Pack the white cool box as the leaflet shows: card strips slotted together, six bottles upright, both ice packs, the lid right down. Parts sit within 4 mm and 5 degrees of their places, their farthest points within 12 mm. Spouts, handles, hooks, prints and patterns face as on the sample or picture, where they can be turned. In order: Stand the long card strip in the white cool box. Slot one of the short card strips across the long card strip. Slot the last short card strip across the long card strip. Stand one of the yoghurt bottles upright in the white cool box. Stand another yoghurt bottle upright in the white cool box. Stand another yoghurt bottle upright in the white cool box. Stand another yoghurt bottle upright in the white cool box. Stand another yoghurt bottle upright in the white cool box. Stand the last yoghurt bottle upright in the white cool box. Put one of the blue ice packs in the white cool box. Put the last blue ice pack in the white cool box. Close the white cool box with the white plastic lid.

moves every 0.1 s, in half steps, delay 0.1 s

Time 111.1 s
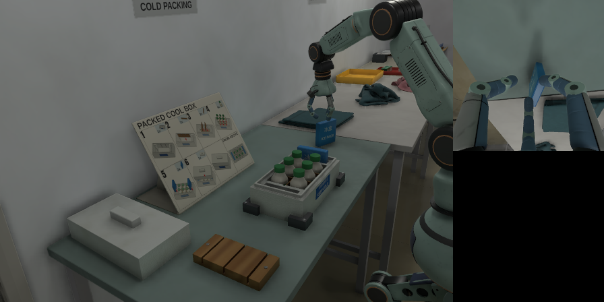C522 R592603593510599506466498594043t500470647i525514646m474515646e615514511

R522512561501468492500
R517516547502472493500
R510518530502480496500
R505516514500490497500
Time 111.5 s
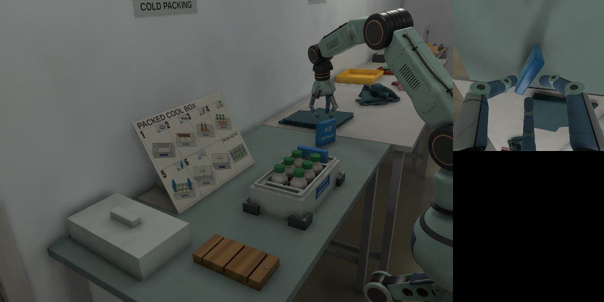C522 R596607604514599509447500585043t500470647i525514646m474515646e614520518

R501510504
R498502501502498499500
hold
hold
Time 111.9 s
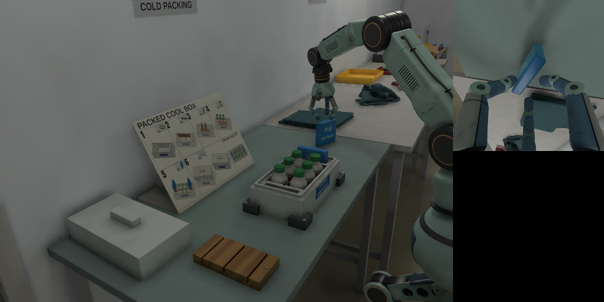C522 R596608604514598510445500584043t500470647i525514646m474515646e614521519

R502508499
R502518499498502501500
R502528499
R502536499
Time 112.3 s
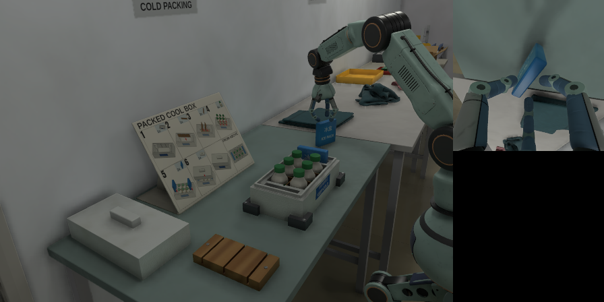C522 R596610604514599509446500584043t500470647i525514646m474515646e614521519

R500532500
R500522500
R500512500
hold
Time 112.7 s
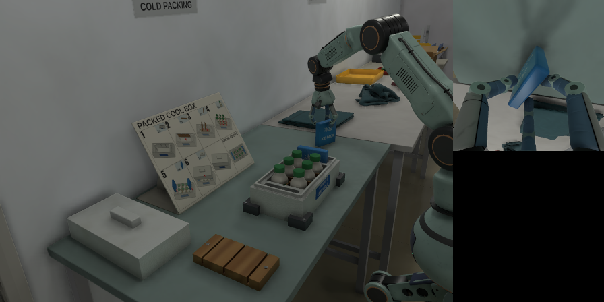C522 R596616604514599509446500584043t500470647i525514646m474515646e614523521

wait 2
Rt500506499i496498500m504497500
Rt500506499
Rt500505500
Rt500504500i496498500m504498500
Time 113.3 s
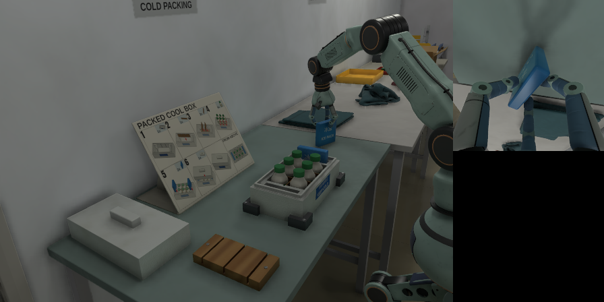C522 R596617604514599509446500584036t500475646i523513646m477513646e613523521

Rt500499500m504497500
Ri501500500m504497500
Ri501500500m505497500
Rt500506499i494496498m505497498
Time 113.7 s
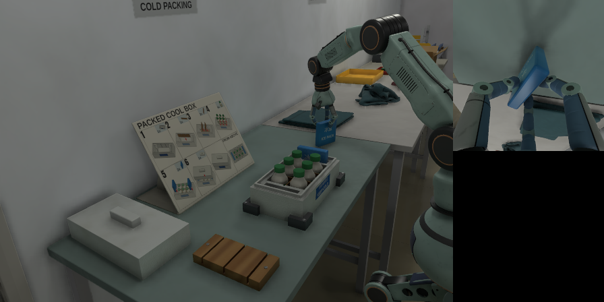C522 R596616604514599509446500584033t500474646i522513647m480512647e613523521

Rt500514495i483490492m515491491
Rt500521491i475486486m523486485
R499494498t500521490i477486486m524485484
R499482498t500522489i482487488m521484485
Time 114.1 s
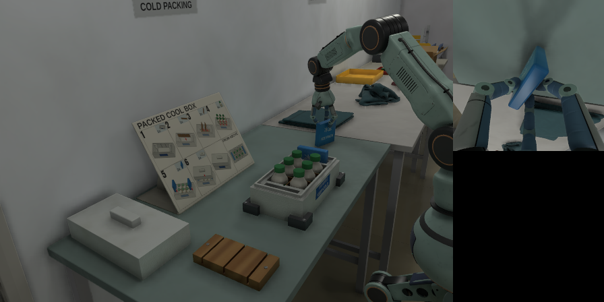C522 R596617604514599509446500584021t500477646i512510644m487511644e613523521

R503468483500492500500t500523489i486486490m514485490
R505458456502480499500t500523488i489486491m510484491
R508456427502472499500i490485491m510483491
R508460407500468500500
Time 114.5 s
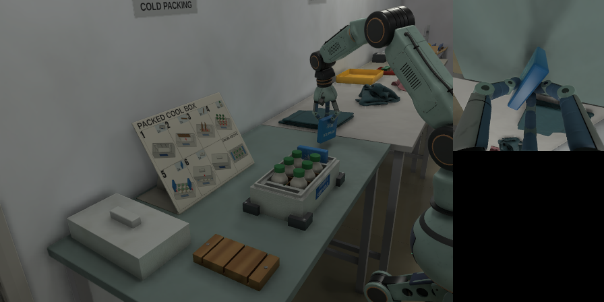C522 R597610598513598511438500578017t500477646i509510643m491510643e615518516

R511468400499466498500t500522489i491484492m509482491
R513474396499466498500
R511476394499468498500t500523489i492484492m508482491
R510476396499470498500
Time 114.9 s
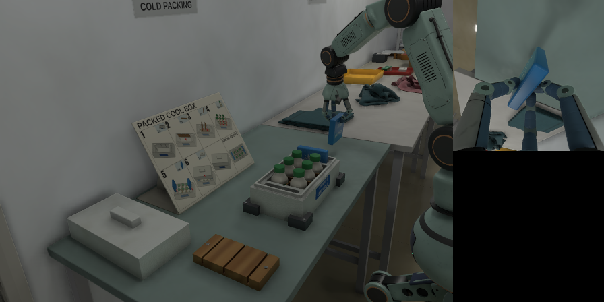C522 R600603576511598515420500560017t500477646i509510643m491510643e620504496

R510476396499470498500t500523488i493484492m507481491
R511476394496468498500
R510478396496468498500t500524488i494484493m506481492
R505478399499468498500
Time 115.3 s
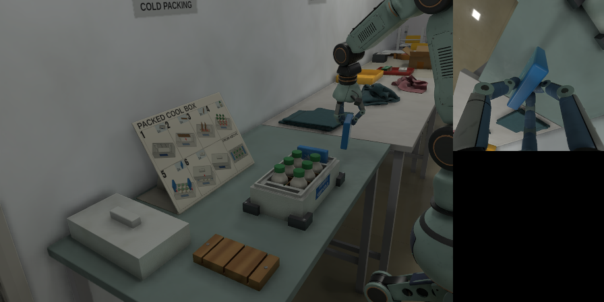C522 R602598553508598516408501540017t500476646i509509643m491509643e627495475

R498476397499466498500i495484493m505481492
R488474397499466498500
R477474402499466498500t500525487i496483493m504480492
R467474405497466500500
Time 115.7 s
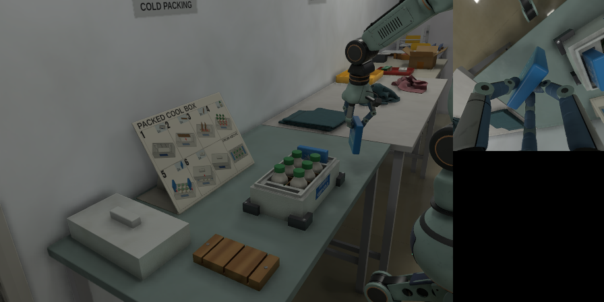C522 R601593531505598519401502515017t500476646i510509643m491509643e639492455

R455474409497466500500
R445474416499468498500i497483494m504481493
R436472420499468498500
R426472428497468500500i498482494
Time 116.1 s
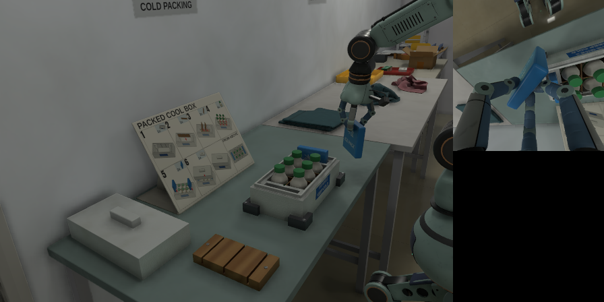C522 R591588511501598520401503490017t500476646i510509643m491509644e654493450

R417474435497470500500
R412476441497472500500
R408476443497472500500
R408476446499472498500
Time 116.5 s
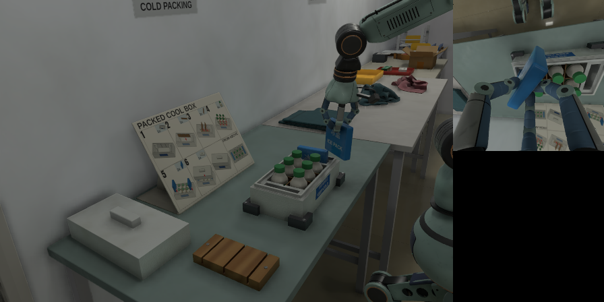C522 R574583496498598519405504468018t500476646i510509644m491509644e656493460

R408476449500472500500
R404476447498472501500
R405482446498470501500
R405490446498468501500
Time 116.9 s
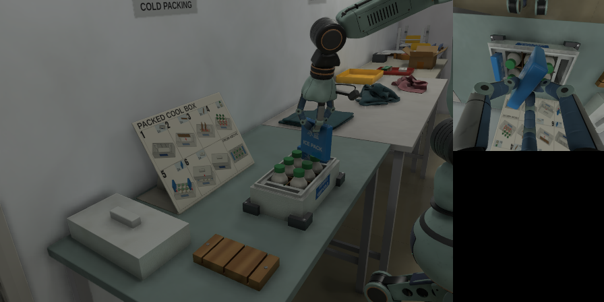C522 R554578485495598518414504449018t500476646i510508644m491509644e644492468

R409504448500466500500
R417522452499466498500t500526486m503482493
R433540460499466498500
R454558475498468501500
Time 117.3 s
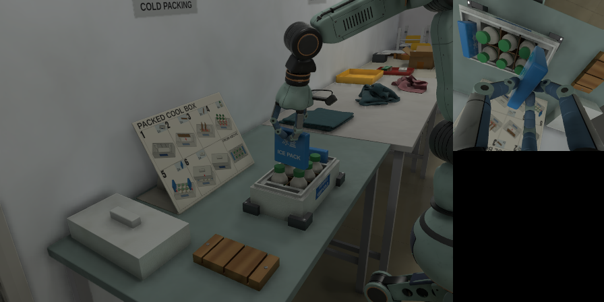C522 R536581473492598516430505429018t500476646i510508644m491509644e627494469

R474560485498474501500
R491542494500486500500
R497524500501494502500
hold
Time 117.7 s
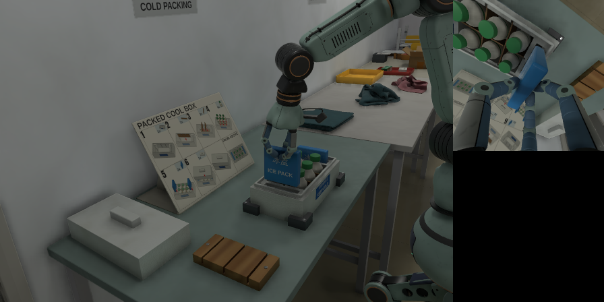C522 R531592470489598514442505419018t500476646i510508644m491509644e618496469

hold
hold
hold
R500508503497502500500
R500518503496502501500
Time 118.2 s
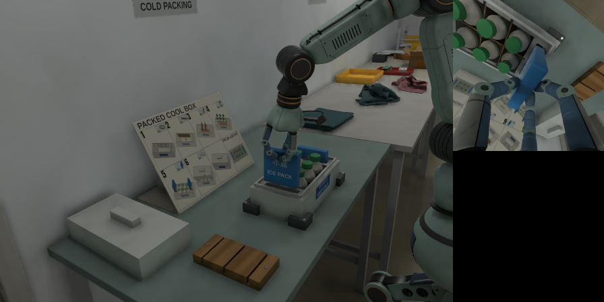C522 R531593471489598514442505419018t500476646i510508644m491509644e618497469

R500526503
R500532500
R500542500500502500500
R500550500
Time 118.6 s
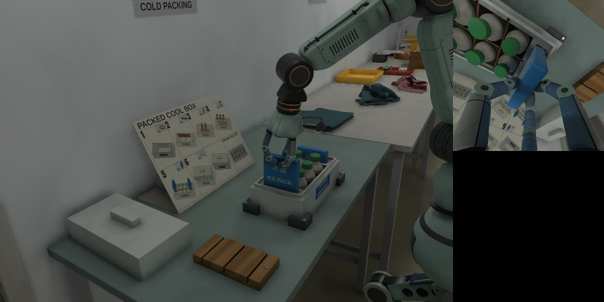C522 R530600471488599512441503419018t500476646i510508644m491509644e615498469

R500550500
R500544500
R500534500
R500522500
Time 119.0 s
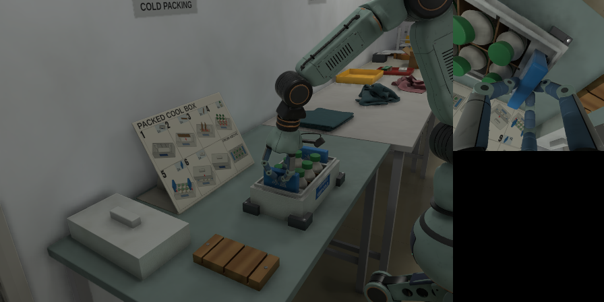C522 R530610471489599512441503419018t500476646i510508644m491509644e609500469

R500510500
hold
hold
Rt500514494i497493497m503493497
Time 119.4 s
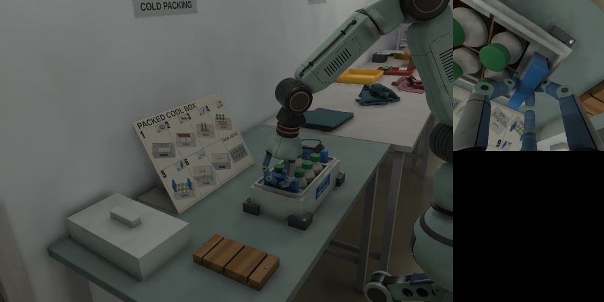C522 R530612471488599512441503419018t500476646i510509644m491509644e609500469

Rt500500501i499500500m501500500
R500498500t500498500i502501500m498501500
R500496500t500496500i504501500m496501500
R500488500t500494499i511504501m488505501
R500478500t500493499i513505502m486505502
R501472502498508501500t500498500i510504502m489503502
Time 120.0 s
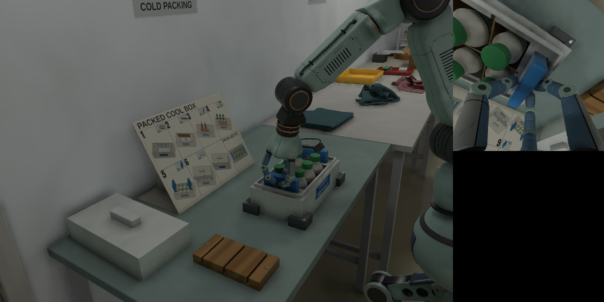C522 R530611471489599513441503419032t500470646i517512644m483513645e610499469

R501468502495516504500t500502500
R504474502494526505500i503501501
R506482505495534506500
R508488507495536506500
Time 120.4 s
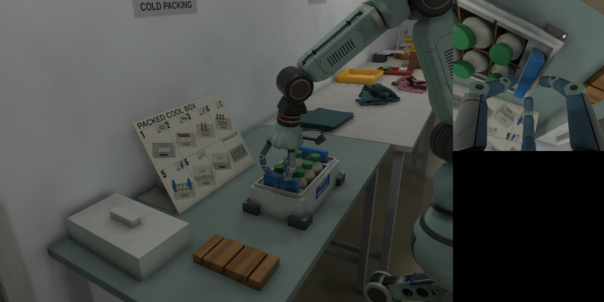C522 R531605471487599511432500427042t500470646i524515646m476515646e614498469

R508490507492536506500
R510490507492534506500m499500500
R512492509493534508500
R513492510493536508500
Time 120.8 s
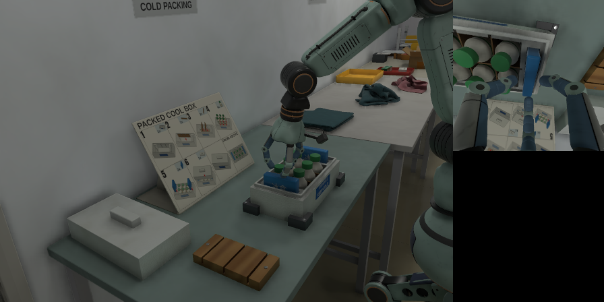C522 R532603473486599510415493448043t500470646i525515646m475515646e617497469

R513492510493536508500
R513494510493536508500
R513494510492536506500
R514494512494534505500
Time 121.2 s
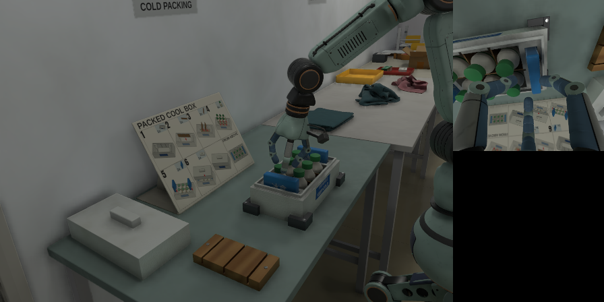C522 R535601475482598509405485473043t500470646i525515646m475515646e622495470

R514494512495534506500
R516496511493536508500
R516496511493536508500
R514496512493536508500
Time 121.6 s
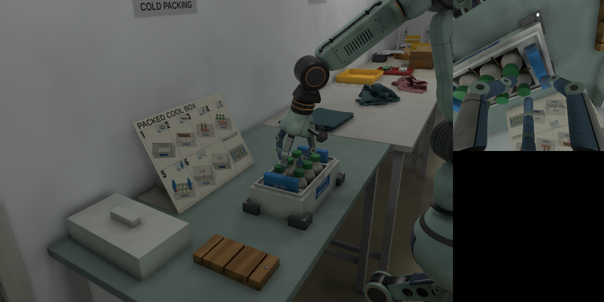C522 R538600478480598509402480500043t500470646i525515646m475515646e626494470

R517496513492536506500
R517496513492534506500
R517496513495534506500
R515496514495536506500
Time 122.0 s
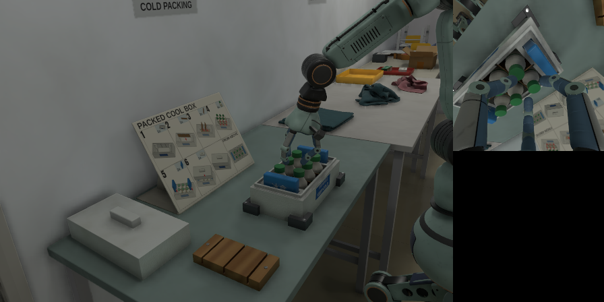C522 R541599480477597509407476528043t500470646i525515646m475515646e631494469

R514496512492536506500
R516496511492536506500
R514496512495534506500
R515496514495534506500
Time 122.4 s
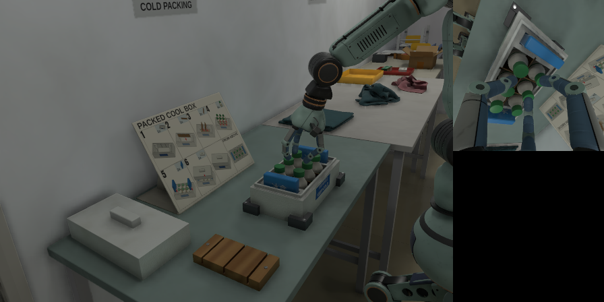C522 R545598483476596510419474553043t500470646i525515646m475515646e635493469

R516498511493534508500
R514498509493536508500
R514498512493536508500
R514500512492536506500
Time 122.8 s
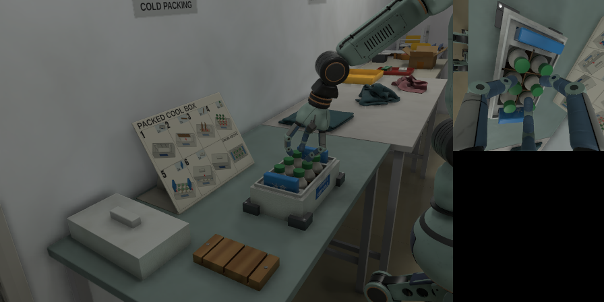C522 R548597486473596512438473574043t500470646i525515646m475515646e639493468

R513500510492536506500
R513500510495534506500
R513500510495534506500
R512502509493534508500
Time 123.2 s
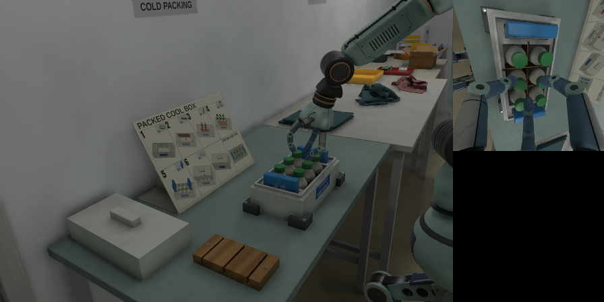C522 R551597489472595514461475589043t500470646i525515646m475515646e642492467

R510504507492536506500
R510506507492536506500
R509506508493536508500
R506508505495532506500
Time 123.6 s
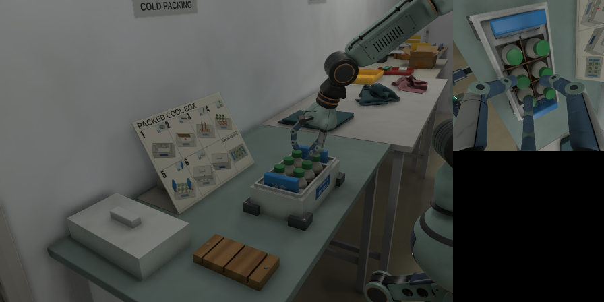C522 R553598490472594516487479597043t500470646i525515646m475515646e644492466

R504510502495528504500
R503510500497520502500
R501510502497512502500
hold
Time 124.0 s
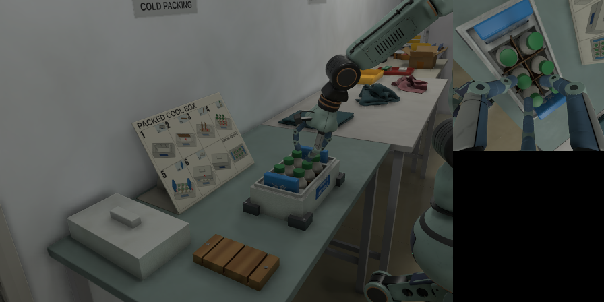C522 R554600491472594519509483598043t500470646i525515646m475515646e643492466

R500502500
hold
hold
R500508500
R501518502503500500500t500505499i493496498m507496498
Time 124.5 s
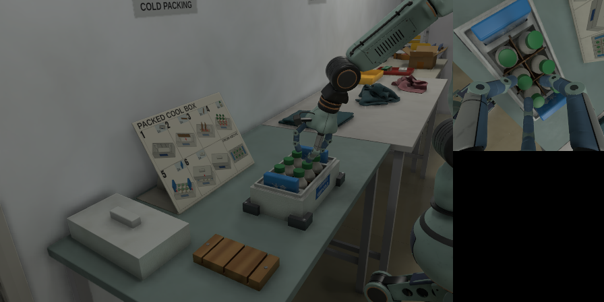C522 R554601491472594519511484598043t500470646i525515646m475515646e642492466

R501530502t500502500i499499500m501499500
R501538502t500507498i491494497m509495497
R498534501t500499501i502501501m498501501
R500524500
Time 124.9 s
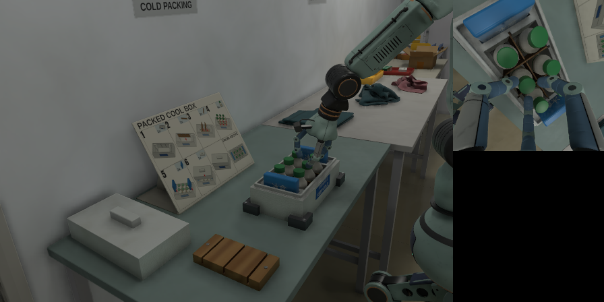C522 R554607492472594520511482598034t500474646i521512645m479512645e639493467

R502512499m495503502
hold
R500500500
hold
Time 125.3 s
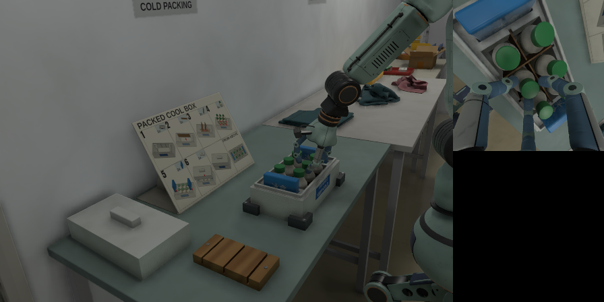C522 R554610492472594520511482598039t500472647i524514646m476514646e636493468

Rt500505500i496498500m504498500
hold
R500498500t500505500i496497500m504498500
Rt500505500i500499500m504498500
R500498500t500501500m504498500
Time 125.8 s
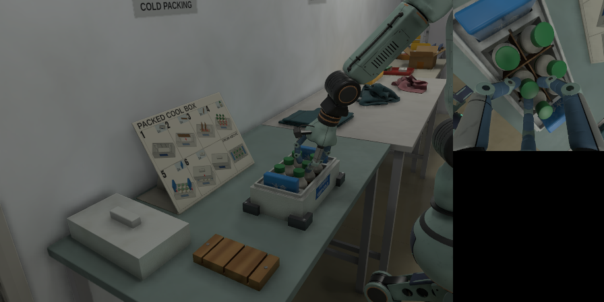C522 R554610492472594520511482598032t500477647i521512647m479512647e636493468

R500496500t500502500i499499500m500499500
Rt500506497i491495497m506496497
R500496500t500511495i486492494m511494494
Rt500512495i487492494m513493494
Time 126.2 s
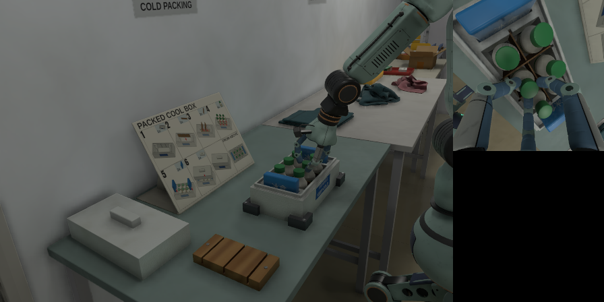C522 R554609492472594520511482598029t500478647i520512647m480511647e637493468

R500498503498500497500t500512495i486492493m514492493
R500498503495500494500t500512495i486491493m515492493
R500494503494500492500t500513494i484490492m516491492
R500492503494500492500
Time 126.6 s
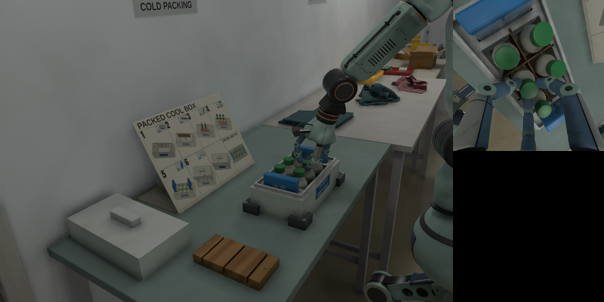C522 R554609492475595518510484598027t500479647i519511646m481511646e636493468

R500494500i485491492
R500496500
R502496499
hold
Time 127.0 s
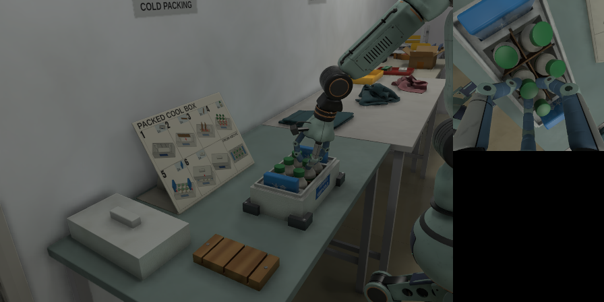C522 R554608492477596516510486599027t500479646i519511646m481511646e635493468

R500498500
hold
R500502500
R499506498503500500500
R499508498
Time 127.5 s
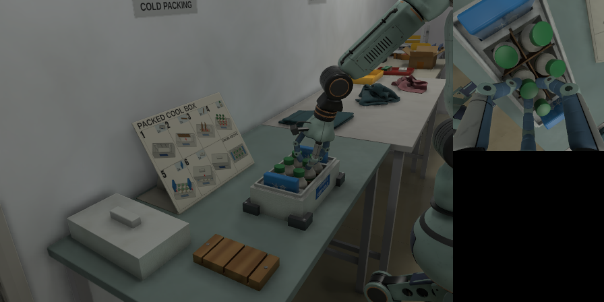C522 R554608492477596516510486598027t500479646i519511646m481511646e635493468

R500508500
R500506500
hold
hold
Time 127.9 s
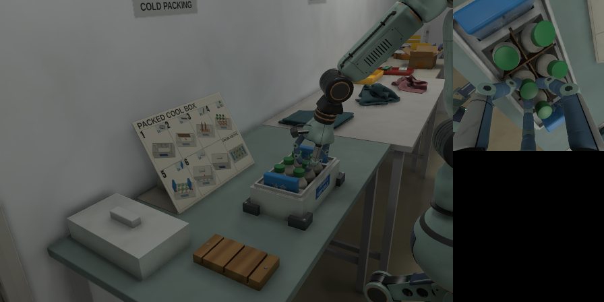C522 R554610492477596517510485598027t500479646i519511646m481511646e634493468

hold
Rt500507497i493495497m509495496
Rt500500501i499500500m501500500
R501500502t500498500i502501500m498501500
R500498500t500496500i503502500m496502500
R500490500t500493499i506503500m494503500
R498478501t500493499
R498458501t500496500i503502500m497502500
